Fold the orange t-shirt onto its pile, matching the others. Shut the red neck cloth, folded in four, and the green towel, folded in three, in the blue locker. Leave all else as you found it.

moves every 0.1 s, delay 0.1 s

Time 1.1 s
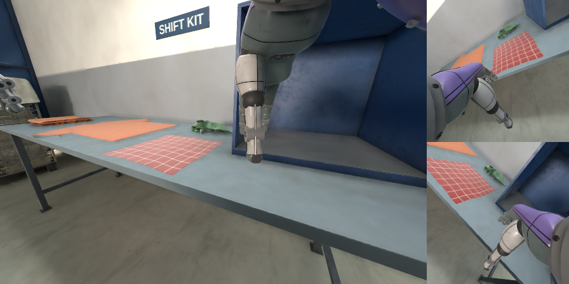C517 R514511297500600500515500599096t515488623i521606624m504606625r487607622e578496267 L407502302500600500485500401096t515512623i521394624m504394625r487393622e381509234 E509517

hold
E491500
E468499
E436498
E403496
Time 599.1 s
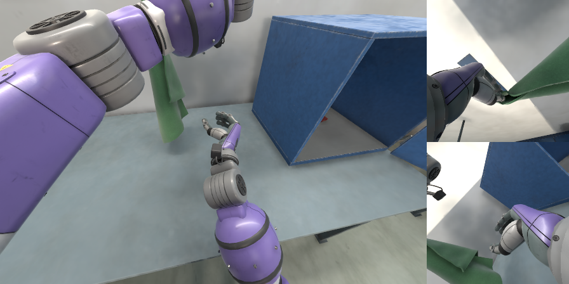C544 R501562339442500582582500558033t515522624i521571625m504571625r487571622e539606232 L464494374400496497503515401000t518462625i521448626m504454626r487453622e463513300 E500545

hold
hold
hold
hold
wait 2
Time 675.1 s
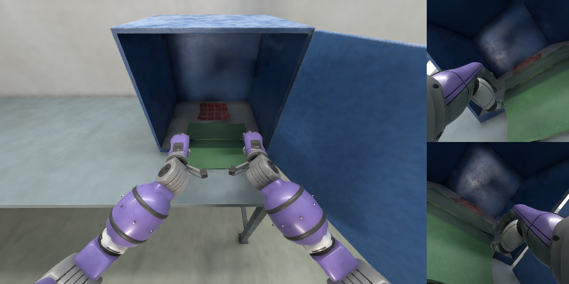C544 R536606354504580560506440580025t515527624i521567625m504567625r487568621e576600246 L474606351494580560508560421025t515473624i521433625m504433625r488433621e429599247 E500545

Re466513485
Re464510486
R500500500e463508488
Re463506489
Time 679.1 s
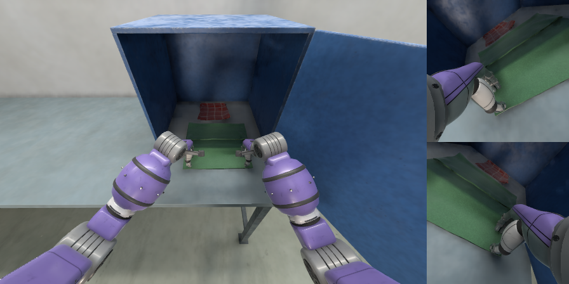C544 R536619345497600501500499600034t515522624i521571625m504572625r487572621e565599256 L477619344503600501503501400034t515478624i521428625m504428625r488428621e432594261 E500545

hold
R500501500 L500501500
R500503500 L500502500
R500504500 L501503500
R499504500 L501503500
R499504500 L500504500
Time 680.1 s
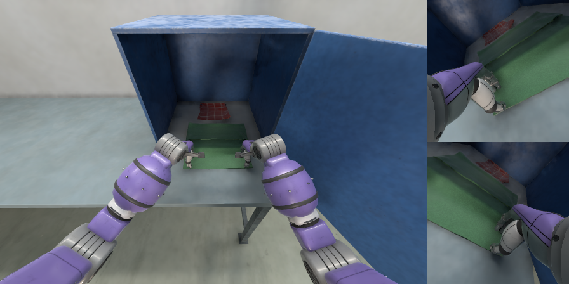C544 R535621345497600502500498600034t515522624i521571625m504572625r487572621e565599256 L477621344503600501503501400034t515478624i521428625m504428625r488428621e433594261 E500545

L500504500
R500505500t501500500
R500505500499500500500
hold
Rm501500501 Lt501500501
Rt501500501i499501500 Lm501500501
Ri499502500
Lt501500500
Ri500502500m500501500 Li500501500
R500505501t500506500i501495500m500495500r500495500 L500504501t500493500i500505500m500506500r500505500
R500504504t500507500 L500504504t500494500
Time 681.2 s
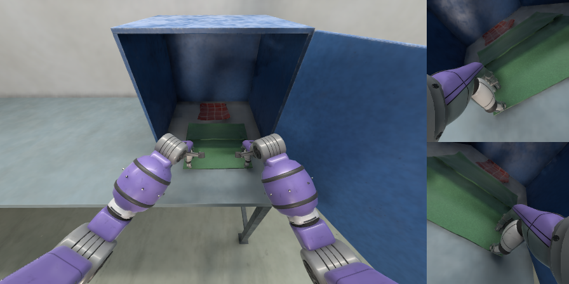C544 R536621345497600501500499600034t515522625i520571625m505571625r487572621e565599256 L477621344503600501503501400034t515478625i521428625m505429626r488428621e433594261 E500545

R500504506 L500504506i500505500r500505500
R500504507t500507499i500495500m499495500r500495500 L500504507t500494500i500505500m499505500r500505500
R500504506t500506499i500495500m499496500r500495500 L500504507t500494499i500505500m499505500r500505500
R500504506t500506499i500495500m500496500 L500504507i500505500m500504500r500505500
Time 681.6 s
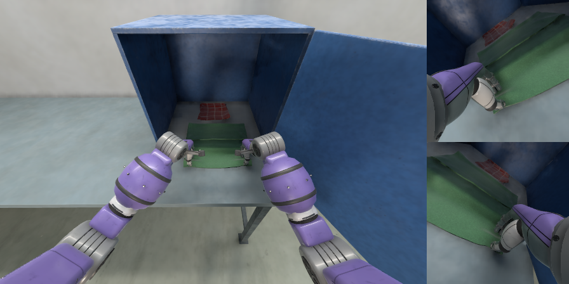C544 R535621347497600501500499600022t515528625i521565625m504564625r487566621e565598258 L477621346503600501503501400022t515473625i521435625m504436625r488434621e433594263 E500545

R500504505i500495500m500496501r500495500 L499504505t500494499i500505500m500504500r500505500
R500504503t500504500i500496500m500497501r500495500 Li500504500m500504500r500505500
Ri500496500m500497501r500495500 Li500504500m500503501r500505500
Rt500503500i500496500m500496500r500495500 Lt500497500i500504500m500504500r500505500
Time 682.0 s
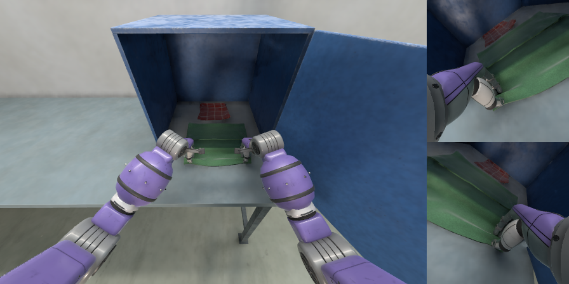C544 R535621349497600501500499600010t515533624i521558625m504558625r487560621e564598259 L477621348504600501503501400010t515467624i521442625m504442625r488440622e434593264 E500545

R500505500t500504500i500496500m500496500r500495500 L500504500t500496500i500504500m500504500r500505500
Rt500505500i500495500m500496500r500495500 Li500504500m500504500r500505500
Ri500495500m500496501r500495500 Lt500495500i500505500m500504500r500505500
R501505500t500506500i500495500m500496501r500495500 L500505500t500494500i500505500m500505500r500505500
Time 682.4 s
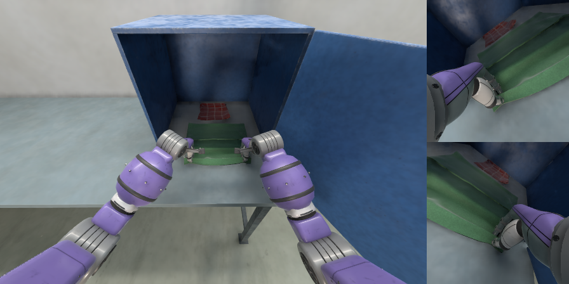C544 R535621349497600501500499600004t515535625i521554626m504553625r487554622e564598259 L477621348504600502503502400004t515465625i521446626m504446625r488446622e434593264 E500545

R501505500t500501500i500494499m500495500r500495500 Lt500493500i500506499m500505500r500505500
Rt500505499i500497499m500499499 Lt500498499i500506498m500506500r500504500
R501505499t502523492i498487495m501494497 L500505499t501486496i499509497m500504498
Rt504538482i497479490m501490494 Lt504468487i498518492m501509495
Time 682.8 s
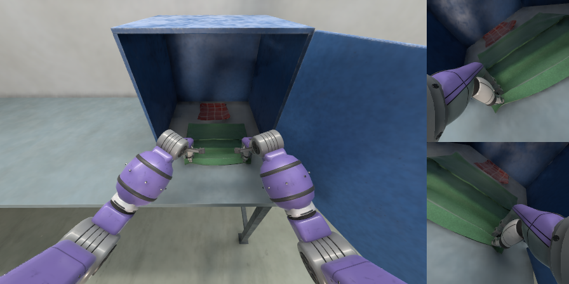C544 R535620349497600501500499600001t515534626i522551626m504550626r487548622e564598259 L477620349504600502503502400002t514465626i521448626m504449627r488452622e434593264 E500545

Rt507548472i497473485m501486492 Lt506454476i497526487m502513492
Lt507452472i497528485m502514492
Rt507546473
L499504500t507453472i497529484
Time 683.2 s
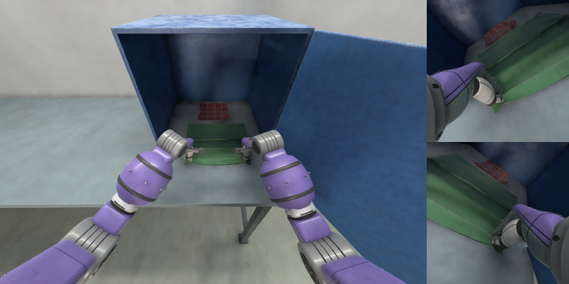C544 R535621349497600501500499600000t515537625i521550626m504550625r487547622e564598259 L477621348504600502503502400000t514463625i521449626m502452625r488453622e434593264 E500545

hold
R500502500t507546473 L499502500t507453472i496529484
R500498501500501499500 L500498500499499501500m503513493
R500492501500502499500 L500492501500498501500
R500485502500502499500m501486493e502495508 L500485502500498501500
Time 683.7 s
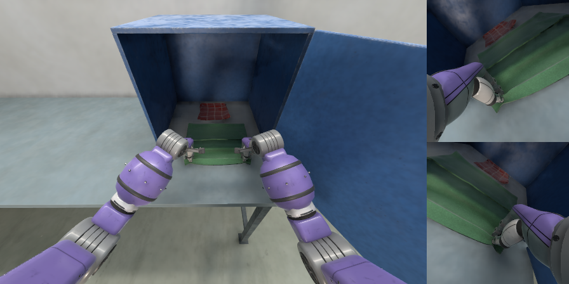C544 R535620349497600501500499600000t515538625i521551626m505550625r487547622e564597259 L477620348503600501504501400000t515463625i522449626m503451625r488453622e434593264 E500545

R500481503500502499500e504493511 L500481503500498501500
R500481504e505492512 L501482504500498501500
R499482506500501500500t507546473i496472485e505491513 L501482506
R500482509 L500482509
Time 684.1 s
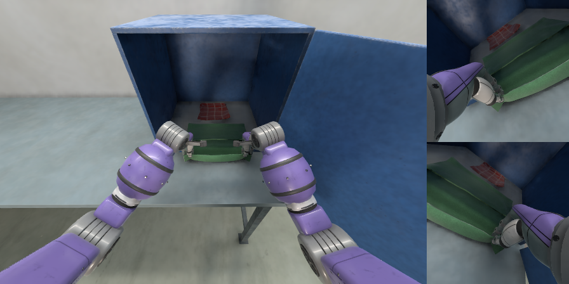C544 R535613350498600501503499600000t515538625i521551626m503548625r487547622e565595263 L477613349502600501507501400000t514462625i522449626m503451625r488453622e435591267 E500545

R500483511 L499484511
R500484513m502486492 L500484513
R500487514t506547472 L500486514
R500487515m502486492 L500487515
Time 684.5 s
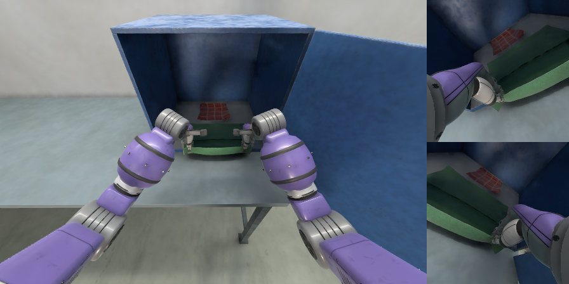C544 R535606355499600501504499600000t515538625i522551626m503548625r487547622e565591269 L477606354502600501507501400000t514462625i522449626m503451625r488453622e437587272 E500545

R499489516e499487516 L500489516
R499490518499500500500e504483518 L500490518499500500500
R501492519e504483518 L499492519
R501494519e499485515 L499495519
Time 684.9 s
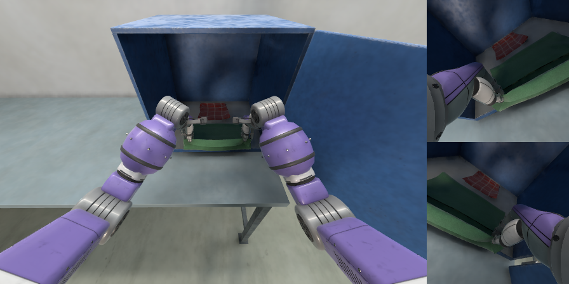C544 R535601362499600500504500600000t515538625i522551626m504549625r487547622e565585277 L477601361501600500507500400000t514462625i522449626m503451625r488453622e440583279 E500545

R500498518499500500500e495488513 L500498518499500500500e503487512
R499501519e496486514 L500500519e500483514
R499505520499500500500e500484514 L499504520498500500500e501484513
R500505520499500500500e499484513 L499506520e505486511
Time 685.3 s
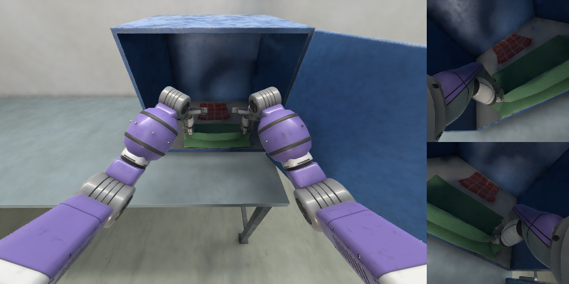C544 R535599370499600498504502600000t515538625i522551626m504549625r487547622e564579283 L477599369501600498507498400000t514462625i522449626m503451625r488453622e441576284 E500545

R500508518498500500500e495486512 L500508518499500499500
R500509516498500500500e492488510 L500509517499500499500
R500510515498500500500 L500510516498500500500
R500512515 L500512515498500500500
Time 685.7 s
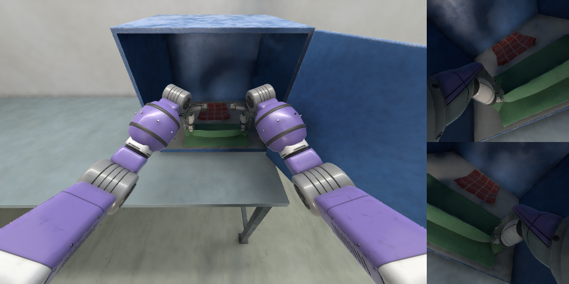C544 R535603378499600495504505600000t515538625i522551626m504549625r487547622e562572288 L476603377502600496507495400000t514462625i522449626m503451625r488453622e444571289 E500545

R500513512499500501500 L500513511499500500500
R501512509 L499512508499500500500
R500506505500500500500 L500507505
R500503502
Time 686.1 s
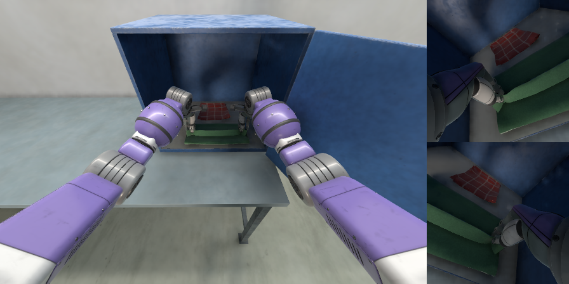C544 R535608383498600493504507600000t515538625i522551626m504549625r487547622e558568291 L476608382502600493507492401000t514462625i522449626m503451625r488453622e449567292 E500545

hold
hold
hold
R500500502501501499500 L500500502501499501500
R500499504502502499500 L500499505502498501500
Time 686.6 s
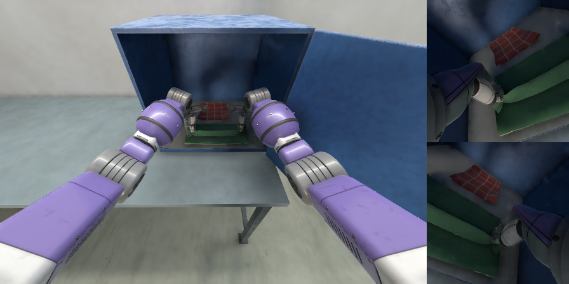C544 R535608384498600493504507600000t515538625i522551626m504549625r487547622e557568292 L476609382502600493507493401000t514462625i522449626m503451625r488453622e449566292 E500545

R499498506503503498500 L501498507503497502500
R499499508504504498500 L501498509504496503500
R498499509505505498500 L501499510505496503500
R499500509505504498500 L501500510505496502500
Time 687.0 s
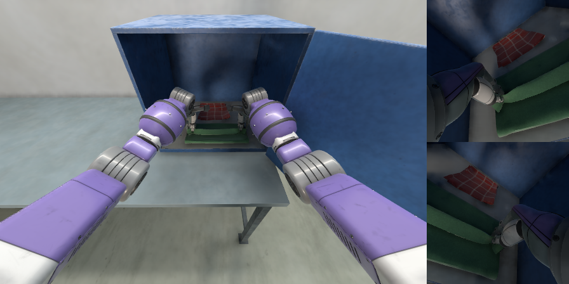C544 R535608386500600497508503600000t515538625i522551626m504549626r487547622e556567292 L476608385499600497511497401000t514462625i522449626m503451625r488453622e451565293 E500545

R499501509504503497500 L500502509505496502500
R500502509504504498500 L500502509505496502500
R500503507504503499500 L500502507504497502500
R500502506503502499500 L500502505
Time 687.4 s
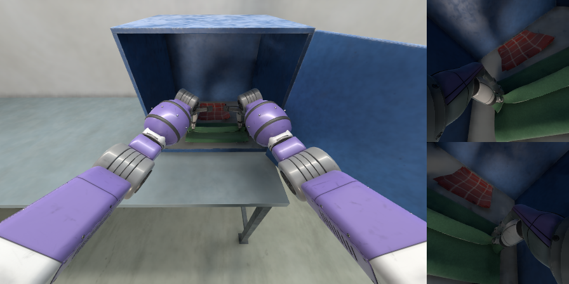C544 R534608390504600503514496599000t515538625i522551626m504549626r487547622e553566293 L476608390496600504517504402000t514462625i522449626m503451625r488453622e454564294 E500545

L500501503501499500500
R500500501
hold
hold
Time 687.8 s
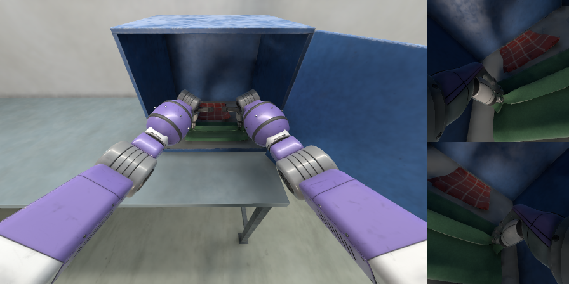C544 R534609392504600506516494599000t515538625i522551626m504549626r487547622e552565293 L476609391495600506519507402000t514462625i522449626m503451625r488453622e455563294 E500545

hold
Rt506542477i496475487m501489493r500502500 Lt506458477i496525487m502510494r500498500
Rt502521490i498495497m500502497r500509501 Lt503479490i498508496m501497498r499489501
Rt500494498i499513500m500514500r499521502 Lt501505498i499487500m501488499r499476502
Rt500484499i499518500m499517500r499521500 Lt501515499i499481500m501483500r500483500
Rt500480500i499521499m500518500r501515499 Lt501519500i499478500m501482500r501491499
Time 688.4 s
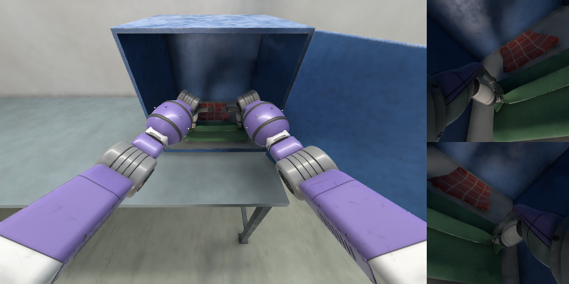C544 R534609392504600506516493599000t515540624i521555626m504554625r487556623e552565293 L476609391495600506519507402001t514462624i521446626m504446625r487443623e455563294 E500545

Rt500485501i500512499m500512500 Lt500515501i500487499m500486501r501494498
Rt500495500i500503499m500506500 Lt500505500i500497499m500494500
Rm500501500
Rt500501500 Lt500498500
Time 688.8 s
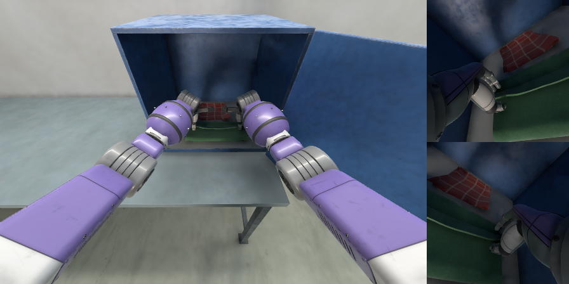C544 R535609392504600506516493599036t515521624i521573625m504572625r488571622e552565293 L476609391495600506519507402036t515479624i521427625m504428625r488430621e455563294 E500545

hold
hold
hold
hold
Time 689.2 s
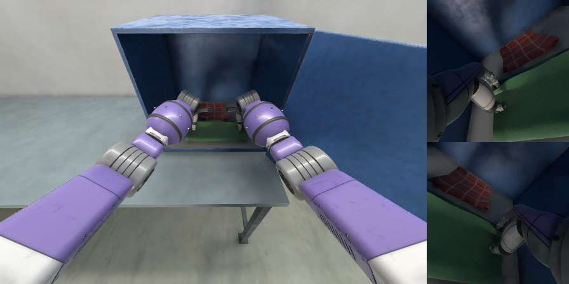C544 R535609392504600506516493599034t515522624i521571625m504571625r488571622e552565293 L476609391495600506519507402034t515477624i521429625m504428625r488428621e455563294 E500545

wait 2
R500497500 L500497500
R500494500501500500500 L501494499501500501500
R500489500502500500500 L500490499502500501500
R500487499502500499500 L500488499
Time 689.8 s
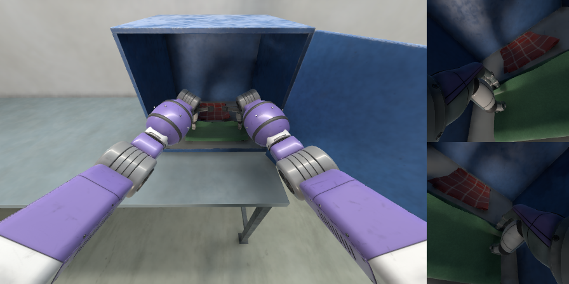C544 R534608392504600507516493598034t515522624i521571625m504571625r488571622e552565293 L477607391495600507519507402033t515477624i521429625m504428625r488428621e455563294 E500545

R499485499 L500485499502500500500
R499486499501500500500 L500485499
R500486499502500500500 L500486499502500500500
R500486499502500500500 L501485499
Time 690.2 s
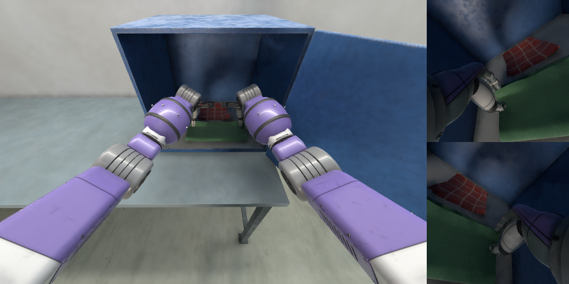C544 R534601392505599509516490598034t515522624i521571625m504571625r488571622e554566293 L476602391494599509519510402033t515477624i521429625m504428625r488428621e453564294 E500545

R500489499 L500489499501500501500
R500492500501500500500 L500492500
L500496500
R500499500
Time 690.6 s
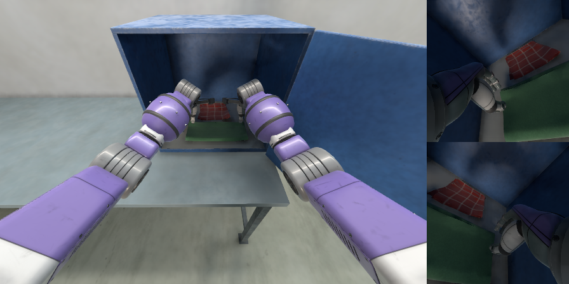C544 R534597392505599511516488598034t515522624i521571625m504571625r488571622e555566293 L476597391494599511519512403033t515477624i521429625m504428625r488428621e452564294 E500545

R500500500
hold
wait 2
B493500500
B481500500
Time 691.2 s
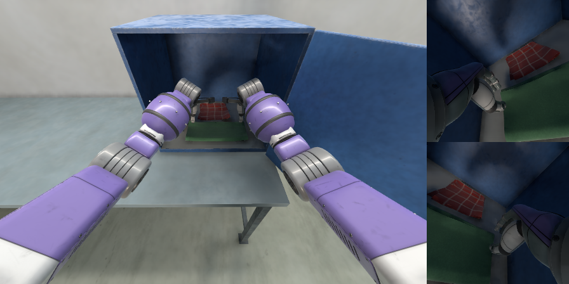C544 R534596391505599511516488598034t515522624i521571625m504571625r488571622e555566293 L477597390494599511519512403033t515477624i521429625m504428625r488428621e452563294 E500545

L500498498501500500500 B467500500
B454500500
B445500500
B441500500
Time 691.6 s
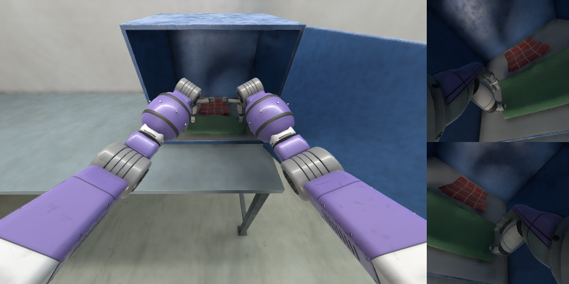C545 R534596391505599511516488598034t515522624i521571625m504571625r488571622e555566296 L477597391494599511519512403033t515477624i521429625m504428625r488428621e452564297 E500545

B439500500
B439500501
B444500501
B451500500
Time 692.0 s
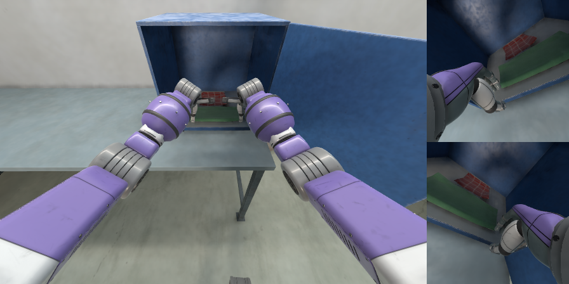C544 R534596392505599512516488598034t515522624i521571625m504571625r488571622e555566297 L477596391494599512519513403033t515477624i521429625m504428625r488428621e452564297 E500545

B462500500
B475500500
B489500500
B494498500
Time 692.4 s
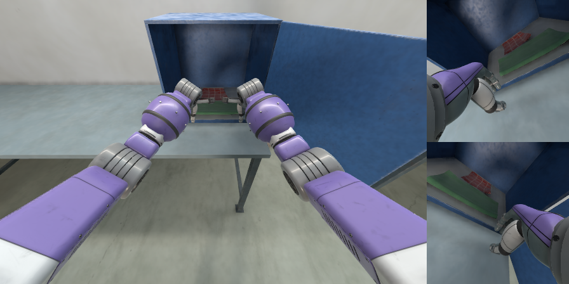C544 R534596392505599512516487598034t515522624i521571625m504571625r488571622e555566294 L477596391494599512519513403033t515477624i521429625m504428625r488428621e452564295 E500545

B488493500
B475487500
B463482501
B453477501
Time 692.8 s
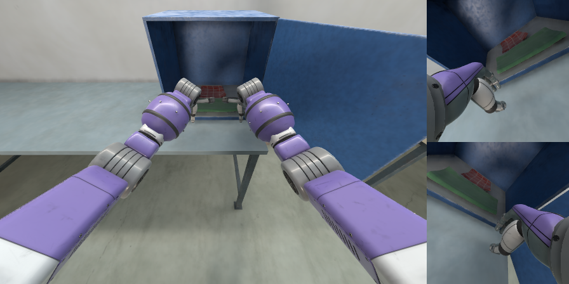C545 R534597391506599511516488598034t515522624i521571625m504571625r488571622e554565294 L477597390494599511519512403033t515477624i521429625m504428625r488428621e451563295 E500545

B447474501
B444472501
B444472501
B445472501
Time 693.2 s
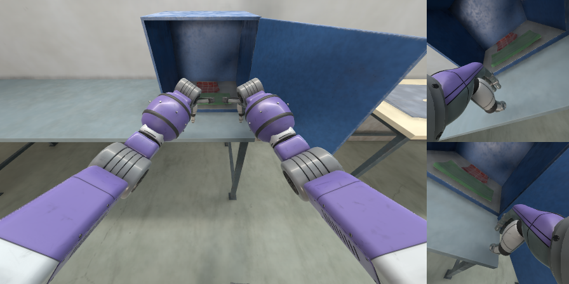C544 R534596392505599511516488598034t515522624i521571625m504571625r488571622e553566296 L477596391494599512519513403033t515477624i521429625m504428625r488428621e450564297 E500545

B450474501
B455477501
B462481501
B474487501
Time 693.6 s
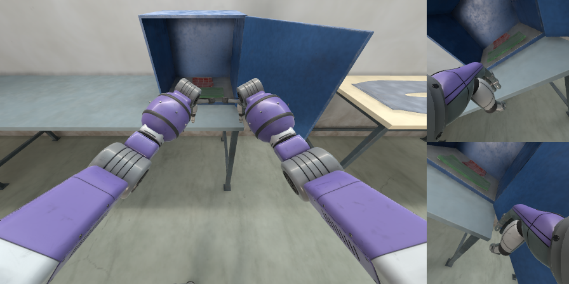C544 R534596392505599512516488598034t515522624i521571625m504571625r488571622e553566295 L476596391493599512519513403033t515477624i521429625m504428625r488428621e451564296 E500545

B485492501
hold
hold
hold
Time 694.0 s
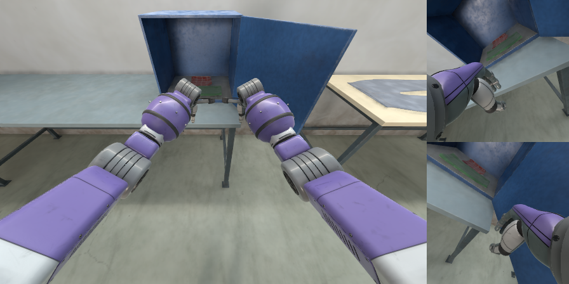C544 R534596392505599512516488598034t515522624i521571625m504571625r488571622e555566293 L476596391494599512519513403033t515477624i521429625m504428625r488428621e452564294 E500545

hold
hold
hold
hold
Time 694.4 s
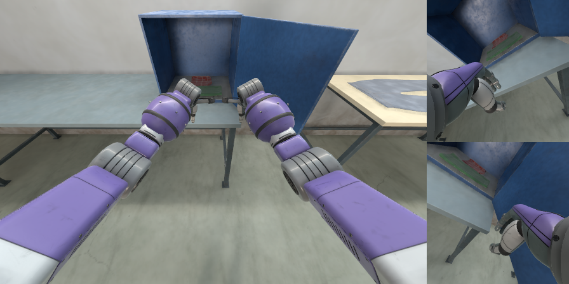C544 R534596392505599511516488598034t515522624i521571625m504571625r488571622e555566293 L476596391494599512519513403033t515477624i521429625m504428625r488428621e452564294 E500545

R498498489501499500500t500501500m500499500r500498500 L497499493
R497494476502499500500t500506500i500494500m500496500r500495500 L494498485500501500500
R497491462504499500500t500509500i500491500e524528479 L490498476500502499500
R497488454505498500500t500504500i500496500m500496500r500495500e528528475 L488496471500503499500
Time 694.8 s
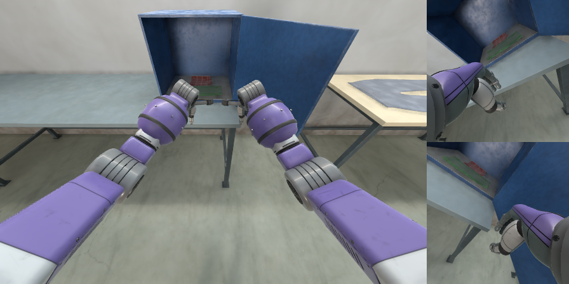C544 R533594385505599514515485598029t515525624i521568625m504569625r488568622e558570290 L475596386494599512518513402033t515477624i521429625m504428625r488428621e449567292 E500545

R499487451504497500500t500503500i500496500m500496500r500495500e526525473 L487496468500503499500
R502485453504497501500t500503500m500496500e523520475 L487496469499503499500
R505485456504498501500t500501500i500500501m500499500e523516477 L486497470499503499500
R508485459504498500500t501509498i500496499m500498500 L485496470499502499500
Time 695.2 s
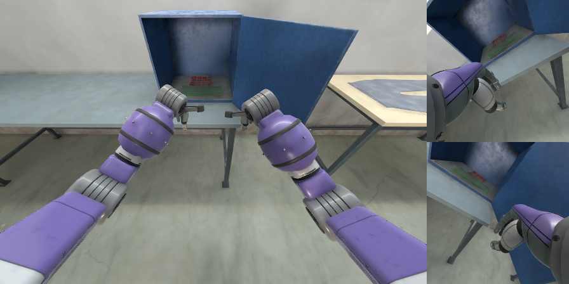C544 R534588365504597522511477597018t515530624i521563625m504564625r488563622e569581279 L469594373496599513514513402033t515477624i521429625m504428625r488428621e438575284 E500545

R510483462504497500500t500501500i500499500 L485496471499502499500
R512482464505497500500t500506499i500495499 L485496472499503499500
R514481467505498500500t501514495i500491497m500495498 L484496472500503499500
R517481469506498500500t500501500i500499500m500499500 L484495473500502499500
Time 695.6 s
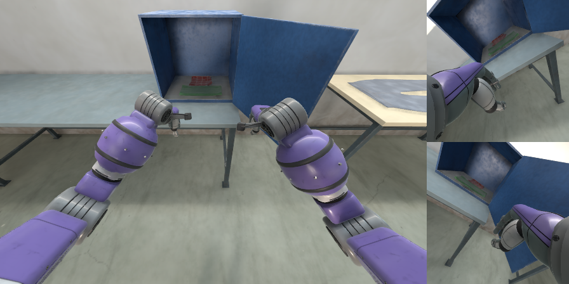C544 R538581349503595530508470595011t516535623i521560625m504563625r488562622e579586269 L463592360498599513510513401033t515477624i521429625m504428625r488428621e428580276 E500545

R522479472507498500500t499494502i500504501 L483495473499502500500
R527477475507498499500 L483495473499503500500
R533474478508499499500 L483495473499503500500
R537474481508499499500 L482495474499502500500e476498481
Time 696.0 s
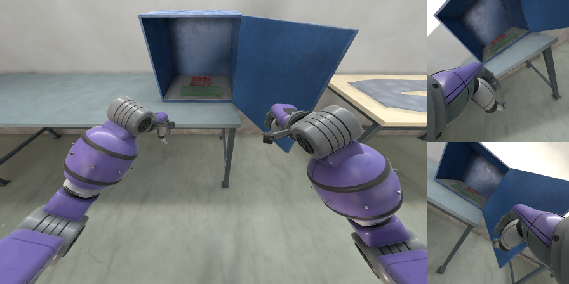C544 R549571338502591541505459591014t515533624i521561625m504562625r488562622e589586260 L456590348499599513506513401033t515477624i521429625m504428625r488428621e419583268 E500545

R540474484508499499500 L482495475499502500500
R540474487508498500500 L483495476499502500500
R539476490508498500500 L483496478500503500500
R539478493508499499500 L483496480500503500500
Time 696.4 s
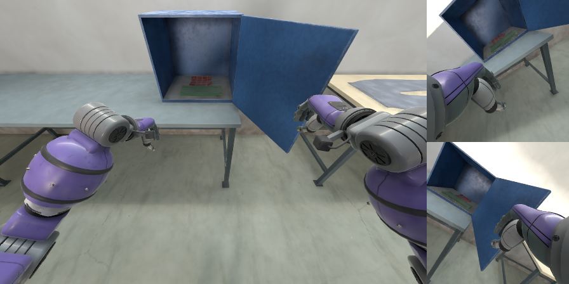C544 R566559331501586552503448585015t515532624i521562625m504562625r488562622e603581247 L448588337500599513503513401033t515477624i521429625m504428625r488428621e409582259 E500545

R538480496508499499500 L484496482
R537482498508499500500 L485497483499502500500
R539483500508500500500 L486497484499502500500
R540484502508500500500 L486497485500502500500
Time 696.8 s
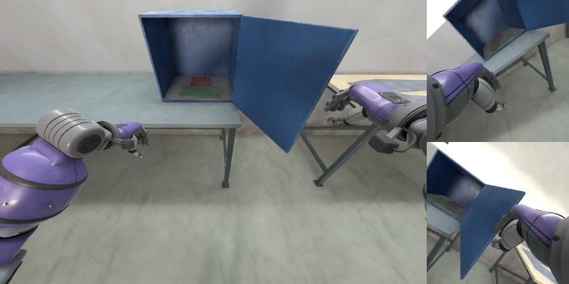C544 R582550330500579562501438579015t515532624i521562625m504562625r488562622e610578235 L441586329500599512499512401033t515477624i521429625m504428625r488428621e401580250 E500545

R541485504508499500500 L487497486500502500500
R543486506508499500500 L487498487499502500500
R544487508508500500500 L488498489499502500500
R544488510508500500500 L488498490500502500500
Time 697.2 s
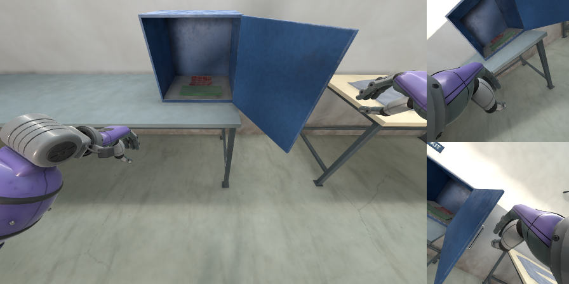C544 R601543333499571571500429571015t515532624i521562625m504562625r488562622e612577228 L436585323501599512496512401033t515477624i521429625m504428625r488428621e396578242 E500545

R535491510506499499500 L491498492
R525493508505500499500 L494499495500501500500
R514496505 L496500498
hold
